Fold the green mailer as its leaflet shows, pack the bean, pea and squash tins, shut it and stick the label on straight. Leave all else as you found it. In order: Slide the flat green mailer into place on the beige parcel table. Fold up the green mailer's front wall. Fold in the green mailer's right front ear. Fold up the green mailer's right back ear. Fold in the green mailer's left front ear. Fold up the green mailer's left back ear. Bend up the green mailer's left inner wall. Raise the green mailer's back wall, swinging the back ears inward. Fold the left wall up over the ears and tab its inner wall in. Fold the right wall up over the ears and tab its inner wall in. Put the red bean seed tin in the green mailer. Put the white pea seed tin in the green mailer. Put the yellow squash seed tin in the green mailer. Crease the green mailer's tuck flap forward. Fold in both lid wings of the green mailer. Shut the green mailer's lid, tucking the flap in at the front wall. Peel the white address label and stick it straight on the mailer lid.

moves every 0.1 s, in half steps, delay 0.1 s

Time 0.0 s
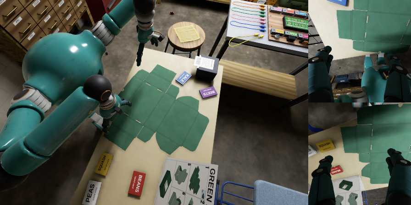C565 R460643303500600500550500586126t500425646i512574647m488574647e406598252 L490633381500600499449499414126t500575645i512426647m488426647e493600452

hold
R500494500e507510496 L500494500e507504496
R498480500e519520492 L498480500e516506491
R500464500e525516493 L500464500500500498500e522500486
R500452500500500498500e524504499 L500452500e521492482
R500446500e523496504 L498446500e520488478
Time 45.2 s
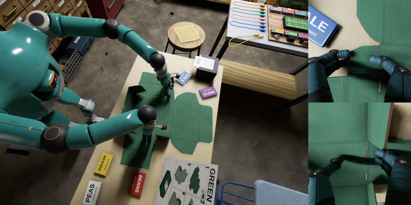C565 R491686299500600498484498401073t500454645i512544646m488545646e422618275 L523688359536592485480492402040t500529629i512472630m488471630e446630416

Rt500500501m500496501 L499508486m500500503
L500500488
L500492490m500503502
Rt500500501 L502482487m500505501
L502472481m500507499
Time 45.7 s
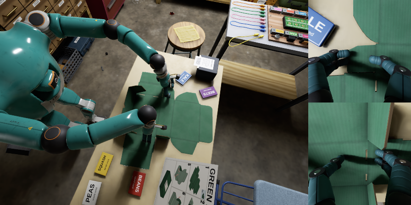C565 R491686299500600499484499401073t500455645i512545647m488545646e422618275 L523686358535592485480492402043t500529629i512472630m488466634e446629415

L499466474m500509498
L498466468m500511497
L497470466m500513496
L500482478496502501500m500516495
L502500500490504502500m500518494
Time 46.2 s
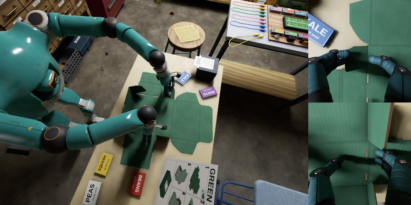C565 R491686299500600499484499401073t500455646i512545647m488545646e422618274 L522677354536592485480492402044t500529629i512472630m488464633e446625413

L505522524487504505500m500518494
Rm500495502 L506540540483506505500m500516494
L507546535484506503500m500505498
L506544519488504502500m500495502
L501530494494502501500m500492503
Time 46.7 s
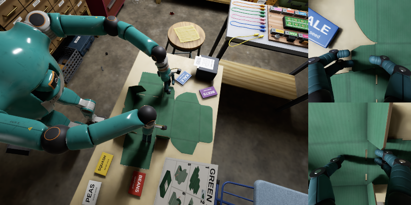C565 R491686299500600499484499401073t500454646i512544647m488544647e422618274 L523685361532590472476480405036t500529629i512472630m488479628e445631422

Ri500498500 L499508476m500493503
Rm500496501 L497486462
L497468454504498499500m500499501
L495458442506498499500m500504499
L493458432508498498500m500510499
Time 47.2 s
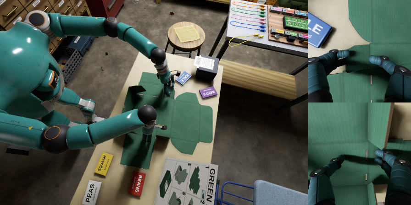C565 R491686299500600499484499401072t500455646i512544647m488545647e422618275 L522680354534591475477482404046t500529629i512472630m488460632e446628417

Rt500499500m500495501 L491470424m500515498
L490486416500500502500m500520498
Rm500494500 L487510413495502503500m500523498
L488532419491504504500i500499501m500519499
L492542440489502504500i500494505m500513499
